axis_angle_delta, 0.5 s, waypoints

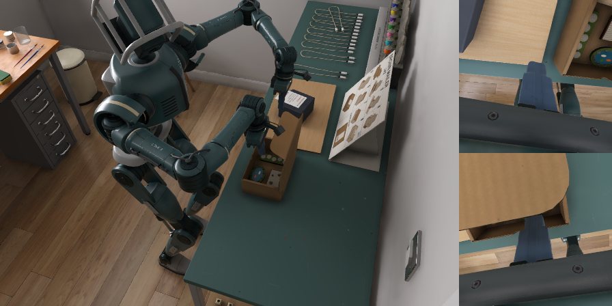R 445 -40 198, 14 4 -99, 0 -100 -4, 0. L 440 230 172, 0 -17 -99, 1 -99 17, 0. Base. Camera 697 -909 1220, -26 61 -75, 94 34 -5

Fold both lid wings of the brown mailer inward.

right position: 3.0 -11.9 -1.2; rotation: 0.91 0.42 0.09 13.4; gripper: 0.0
left position: 5.2 0.6 0.8; rotation: -1.00 -0.04 0.00 5.6; gripper: 0.0
base: 0.0 0.0 0.0
